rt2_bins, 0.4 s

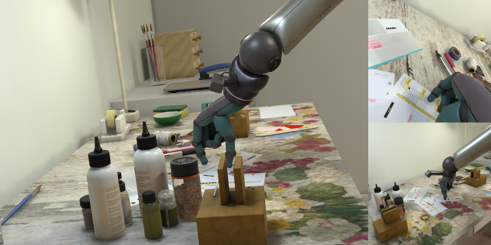R 279 642 15, 1 1 -100, 65 76 1, 28, tips 16 18 124, 15 77 126, 6 43 75, -10 40 66, -21 39 59. Camera -756 688 300, 98 1 -19, -1 -99 -12

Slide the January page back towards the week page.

0 128 128 128 128 129 121 179 128 127 128 128 128 128 128 128 128 128 128 128 128 128 128
